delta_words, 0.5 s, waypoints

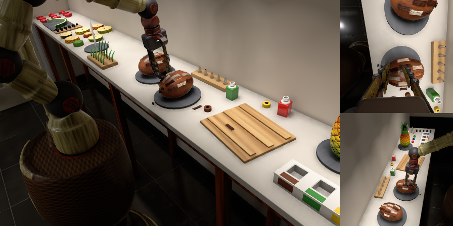R -88 525 1122, 9 99 10, 84 -13 54, 40. Base. Camera 1510, -6 55 83, 99 11 0

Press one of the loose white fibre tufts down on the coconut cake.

R right 2 up 1 near 1 B500501500
